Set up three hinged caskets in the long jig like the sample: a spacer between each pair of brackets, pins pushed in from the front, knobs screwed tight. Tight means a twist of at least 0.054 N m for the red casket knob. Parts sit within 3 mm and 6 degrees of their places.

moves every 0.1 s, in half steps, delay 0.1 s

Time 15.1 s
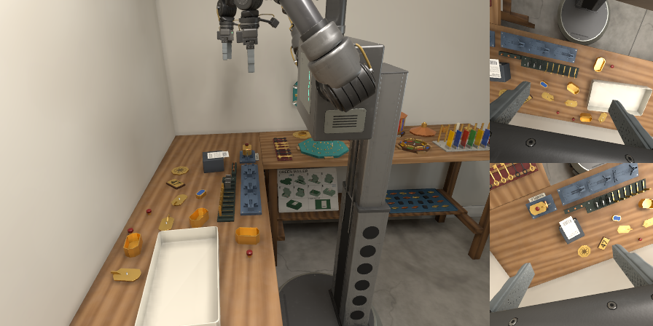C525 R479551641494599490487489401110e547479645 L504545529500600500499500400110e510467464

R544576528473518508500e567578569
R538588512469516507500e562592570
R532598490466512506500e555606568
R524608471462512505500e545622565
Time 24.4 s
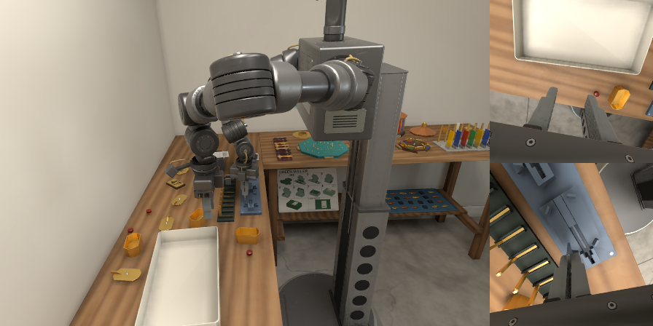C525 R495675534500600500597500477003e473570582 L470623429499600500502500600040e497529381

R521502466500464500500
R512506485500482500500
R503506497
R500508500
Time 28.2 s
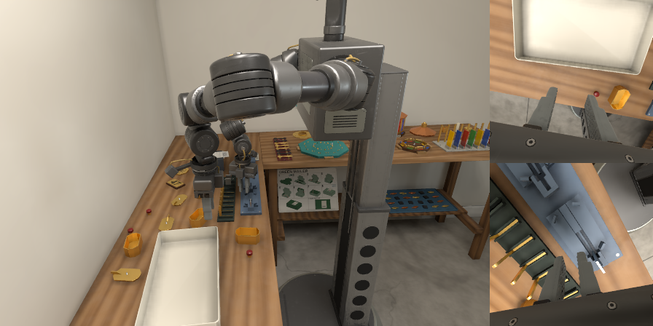C525 R491673542500600500590500457018e475572592 L470624429499600500502500600040e497529381

R448500604500588500500
R448500606500590500500
R448500606500590500500e537486594
R450500599500582500500
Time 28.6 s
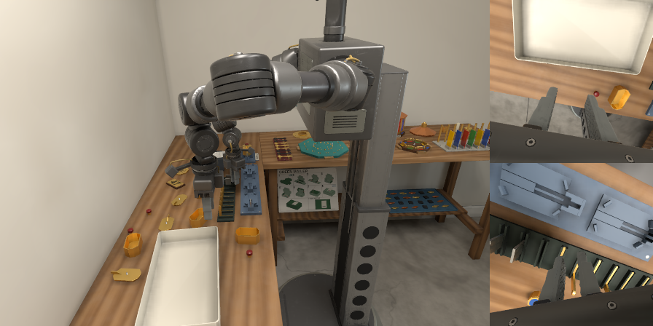C525 R481673562500600500551500414018e481571614 L470623429499600500502500600040e497529381

R456500584500570500500
R470504560500552500500
R483508535502530501500
R494510515502514501500
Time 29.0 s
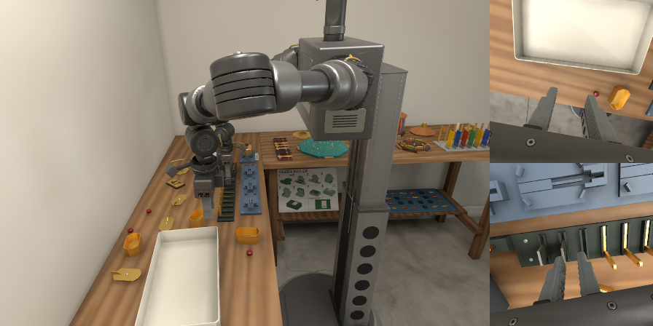C525 R473674578500600500506499400018e487569627 L470623429499600500502500600040e497529381

R497512503
R499510502
R500506500
hold
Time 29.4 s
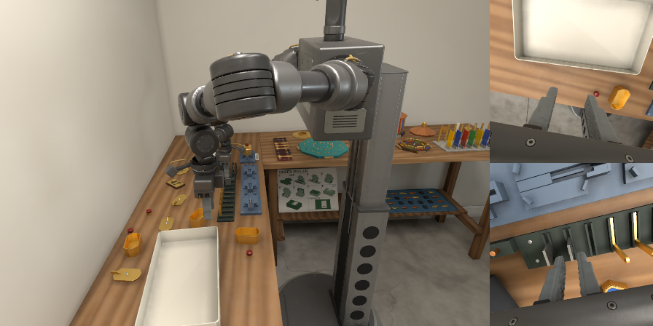C525 R472675580500600500499500400018e487570627 L470624429499600500502500600040e497529381

hold
hold
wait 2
R500506500
R500514500498500501500
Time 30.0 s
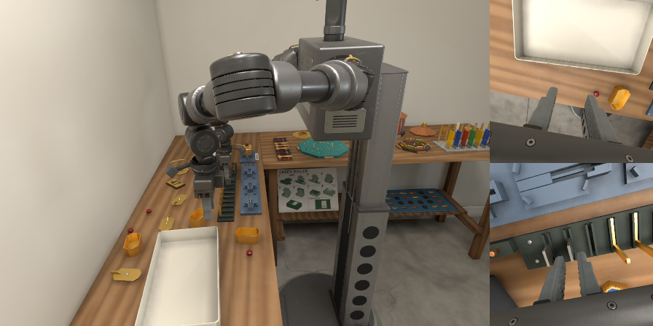C525 R472676580500600500499500400018e488570627 L470624429499600500502500600040e497529381

R500528500
R500536500
R500534500
R500524500500500500482
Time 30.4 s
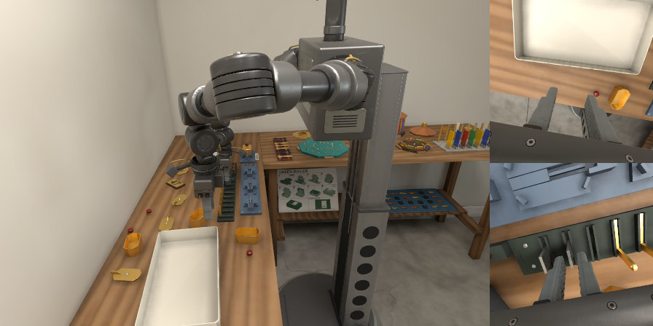C525 R471680580500600499499499400018e488573627 L470623429499600500502500600040e497529381

R500510500
hold
hold
hold
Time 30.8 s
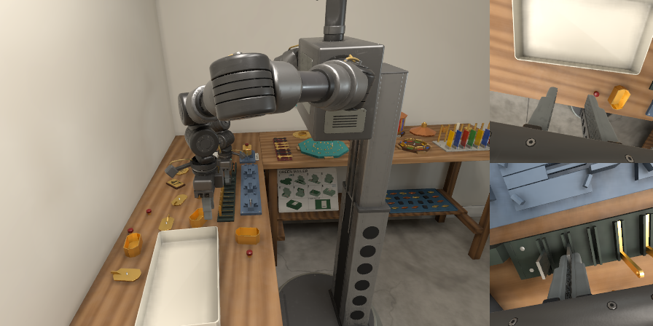C525 R472683580500600499499499400003e489576626 L470623429499600500502500600040e497529381

hold
R500498500
R500488500e494486498
R500476500
R502458499500496500500
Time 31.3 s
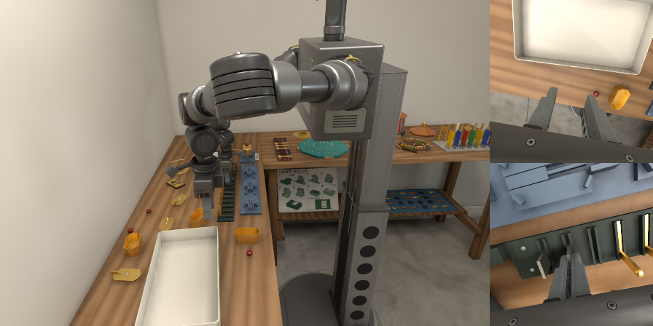C525 R472682580500600499499499400003e489575626 L470623429499600500502500600040e497529381

R507450496500488500500
R517460490500470500500
R529480485500452500500
R541496478502434499500
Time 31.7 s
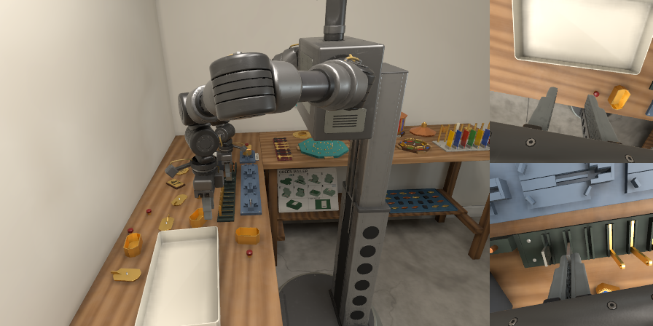C525 R473675579499600499508499400003e488569628 L470623429499600500502500600040e497529381

R548498473502422501500e487496480
R553500470500414500500e484496475
R553498470500412500500
R556500469501410498500
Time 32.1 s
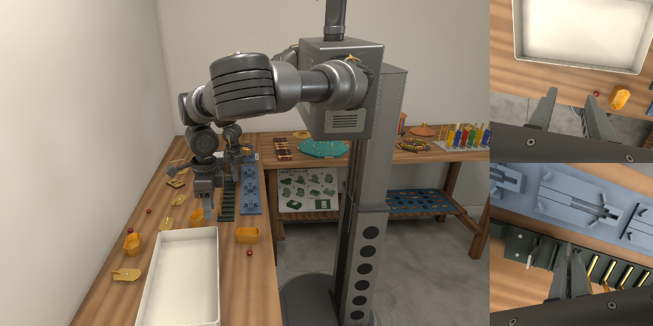C525 R482674574499600500558500419003e486569625 L470624429500600500502500600040e497529381

R554498468501410498500
R553500470500412500500e485504469
R551500472500416500500e491514473
R546500475500426500500e499524481
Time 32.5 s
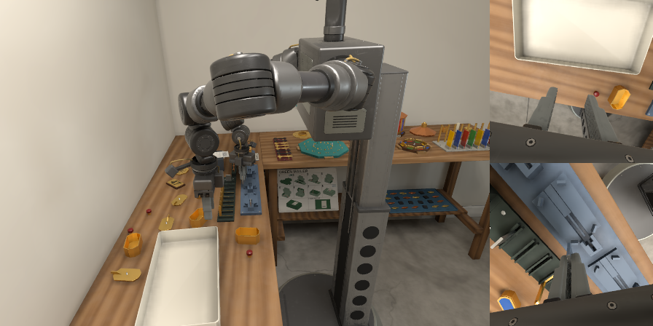C525 R491674569500600500591500458003e483569619 L470623429499600500502500600040e497529381

R536502480500442500500
R521504489500464500500
R512506495500480500500
R505506497
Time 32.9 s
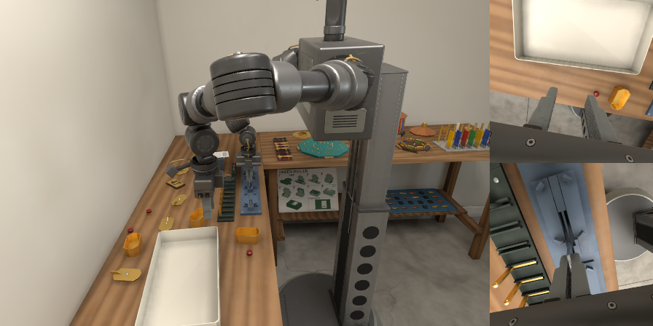C525 R499675565500600500600500498003e483573616 L470623429499600500502500600040e497529381

R502506499
R500504500
hold
hold
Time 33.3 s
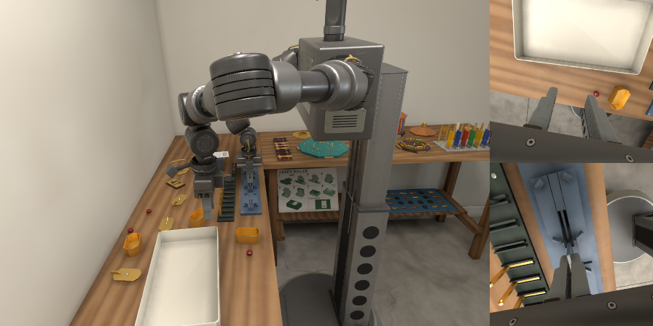C525 R499676565500600500600500500003e483574616 L470624429499600500502500600040e497529381

hold
R500502500
R500506500
R500510500
R500512500
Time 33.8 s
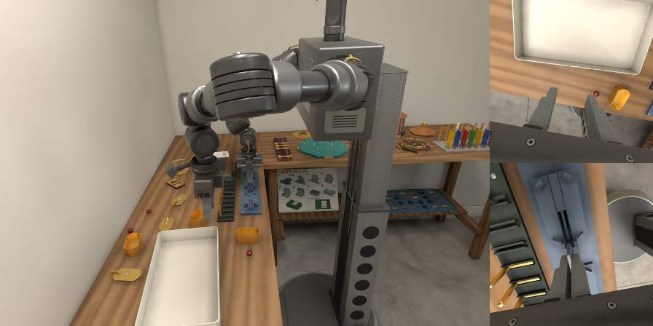C525 R499676565500600500600500500003e483575616 L470624429499600500502500600040e497529381

R500514500
R500514500
R501512498
R501510498
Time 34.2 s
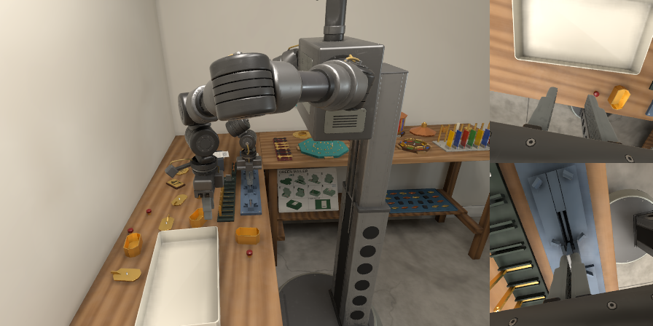C525 R499679565500600500600500500003e483576616 L470623429499600500502500600040e497529381

R501510498
R500512500
R500512500
R500510500
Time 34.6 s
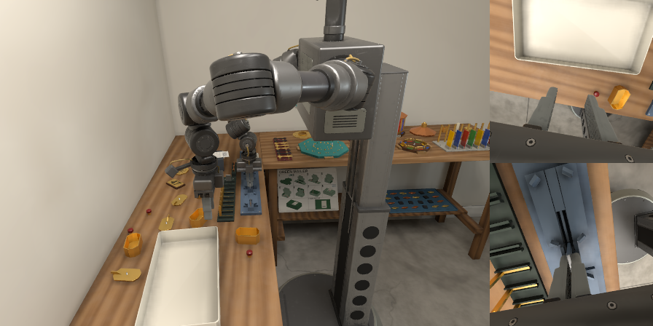C525 R499681565500600500600500500003e484578615 L470623429499600500502500600040e497529381

R500508500
hold
hold
R500502500500500500512
hold
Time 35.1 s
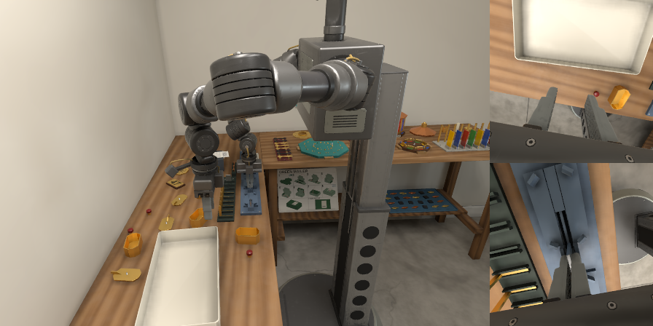C525 R499682565500600500600500500003e484579615 L470623429499600500502500600040e497529381

hold
hold
R500498500
R500488500
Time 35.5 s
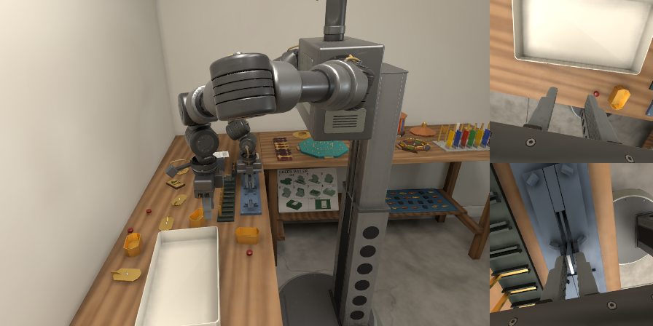C525 R499683565500600500600500500015e484579615 L470624429500600500502500600040e497529381

R500474500
R499458502500502500500
R497450503500508500500
R486460513500524500500e493464511
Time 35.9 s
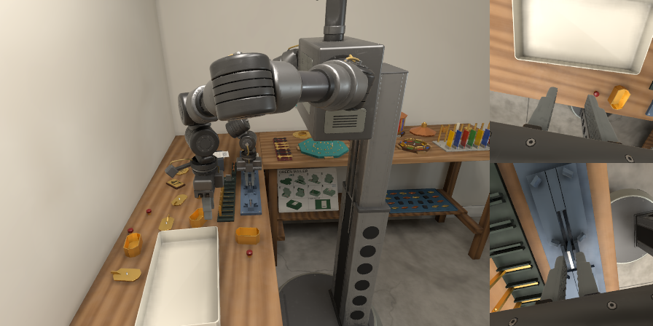C525 R499679565500600500600500500015e484577616 L470623429499600500502500600040e497529381

R476480523500540500503
R462496536500562500500
R454500544500578500500
R448500549500586500500
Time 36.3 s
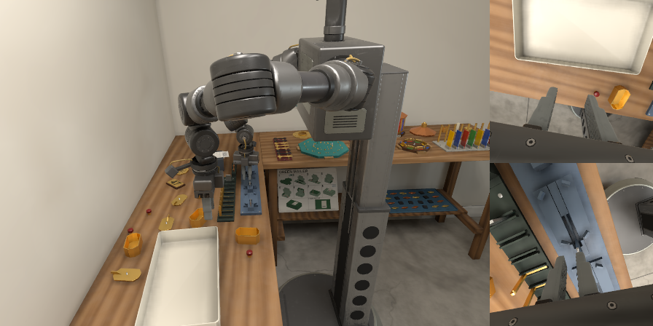C525 R495673568500600500597500476017e484571620 L470624429499600500502500600040e497529381

R446500550500590500500
R446500550500590500500e521488539
R446500550500590500500
R446500550500588500500
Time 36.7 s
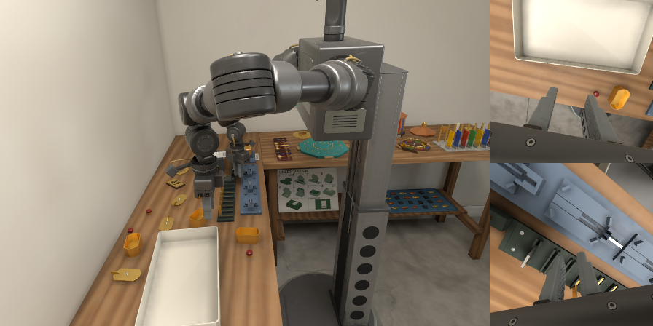C525 R485674577500600500568500427018e488570629 L470623429499600500502500600040e497529381

R448500549500586500500
R455500544500578500500
R464500536500564500500
R476504521500540500500e504498507
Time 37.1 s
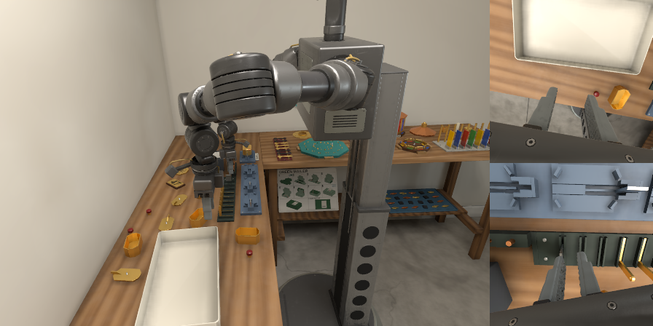C525 R476674585500600500525500403018e492569634 L470624429499600500502500600040e497529381

R487508511499522502500
R495512503
R499512502502502501500
R500508500
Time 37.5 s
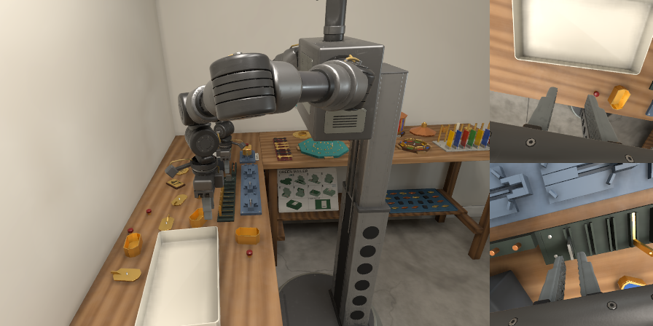C525 R472675589500600499499499400018e493570635 L470624429500600500502500600040e497529381

hold
hold
hold
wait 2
R500506500
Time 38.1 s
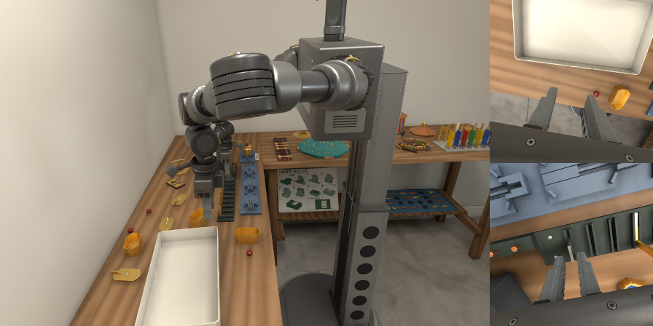C525 R472676589500600500500500400018e493571634 L470623429499600500502500600040e497529381

R500516500
R500528500
R500536500
R500532500
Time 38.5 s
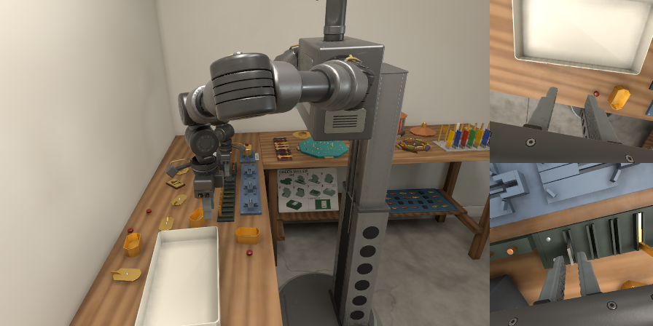C525 R472679589500600500500500400018e493572634 L470623429499600500502500600040e497529381

R500522500498502501482
R500510500
R502504501500500500500
hold
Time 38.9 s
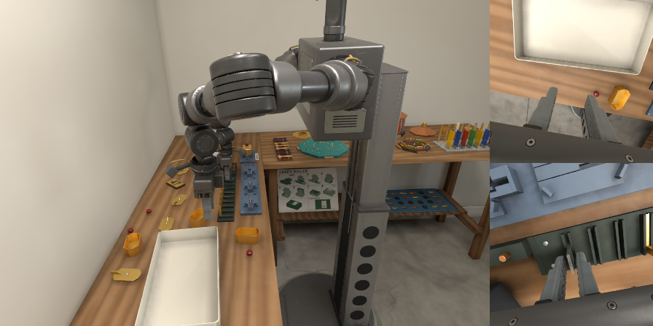C525 R471683589500600499499499400016e494575633 L470624429499600500502500600040e497529381

hold
R500500500
R500498500
R500488500
R500476500
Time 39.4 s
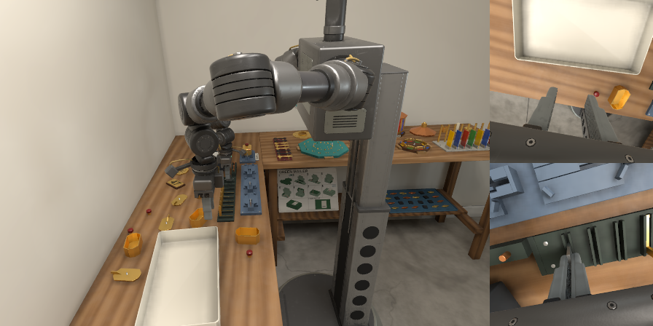C525 R472683589500600500499500400003e493575633 L470624429499600500502500600040e497529381

R502458501500496500500
R507450504500490500500e500464516
R519460507500472500500e503466519
R529480514500452500500e509478521
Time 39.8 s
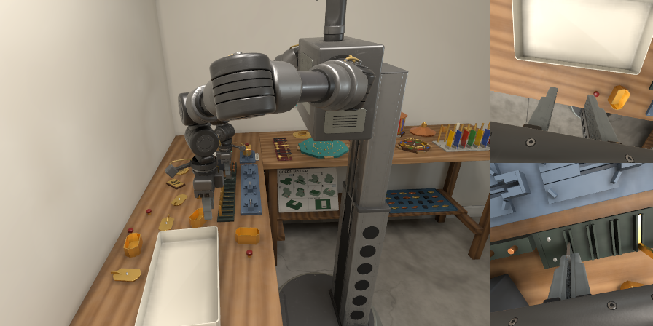C525 R472678589500600500501500400003e493571635 L470623429500600500502500600040e497529381

R542496521500432500500e514484524
R547500525500420500500
R553500526500414500500
R556500525501412498500
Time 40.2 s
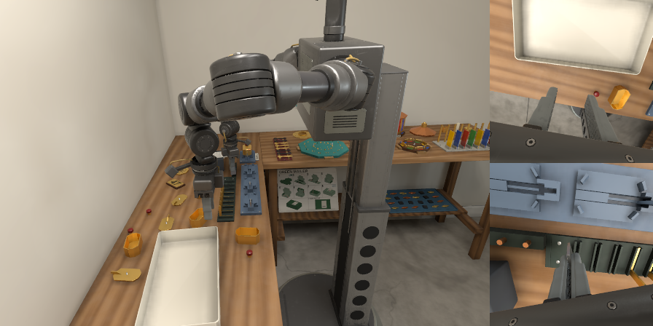C525 R479674593500600500540500408003e496567639 L470624429500600500502500600040e497529381

R556500525500410500500
R554500524500410500500e524490527
R553500526500410500500e529492530
R551498526500414500500e537502532
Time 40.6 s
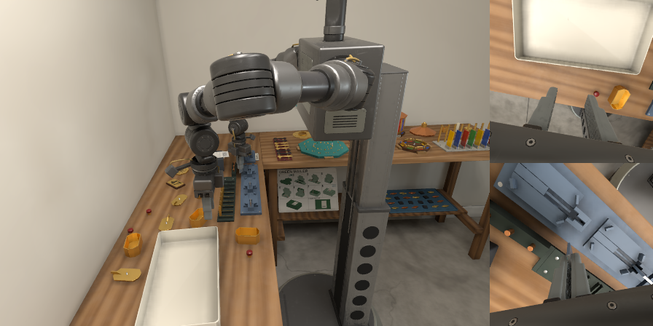C525 R489675598500600500583500445003e501566645 L470623429499600500502500600040e497529381

R546500522501426498500e538508530
R537500516500442500500e527504522
R522502510500462500500
R511506505500480500500
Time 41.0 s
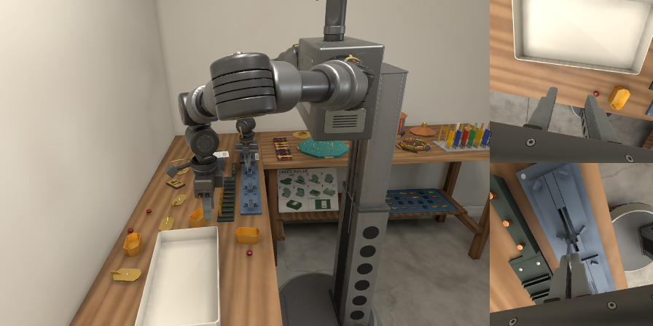C525 R497674602500600500599500487003e507566650 L470623429500600500502500600040e497529381

R502508501
R500508500
hold
hold
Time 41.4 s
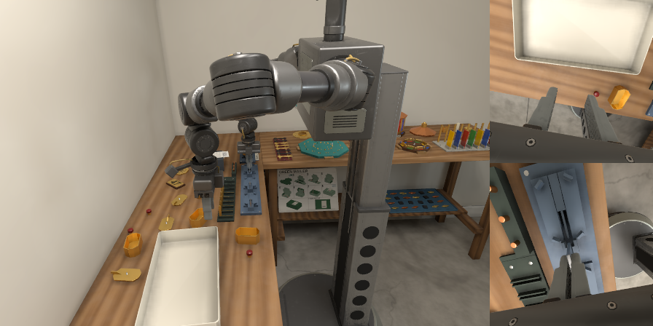C525 R499676602500600500600500500003e507567650 L470624429500600500502500600040e497529381

hold
R500500500
R500504500
R500508500
R500510500
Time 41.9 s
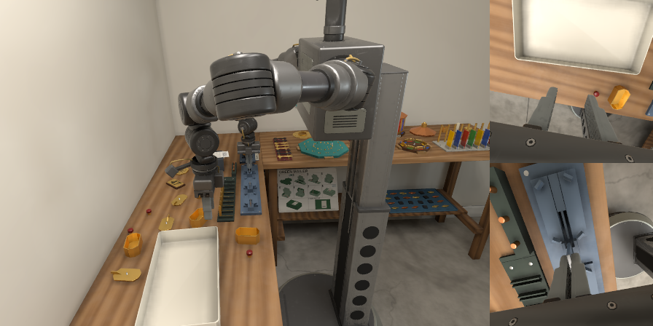C525 R499676602500600500600500499003e507567650 L470623429499600500502500600040e497529381

R501510498
R501512498
R501512498
R501512498
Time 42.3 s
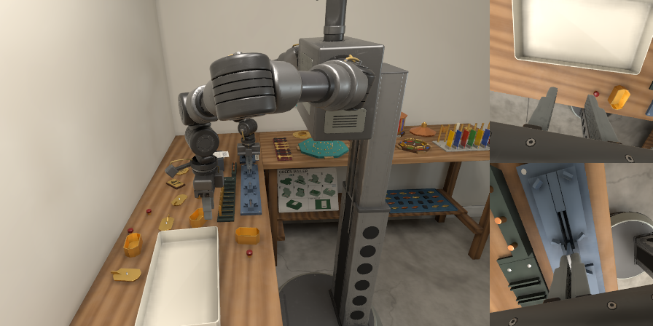C525 R499678602500600500600500499003e507569650 L470623429499600500502500600040e497529381

R501512498
R501512498
R501512498
R500510500
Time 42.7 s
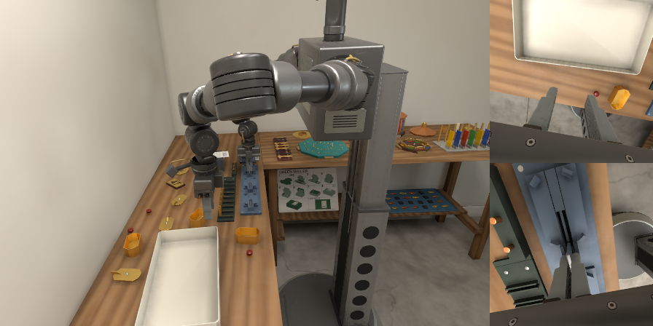C525 R499680602500600500600500499003e507570649 L470623429499600500502500600040e497529381

R500508500
R500506500
R500502500500498500500
hold
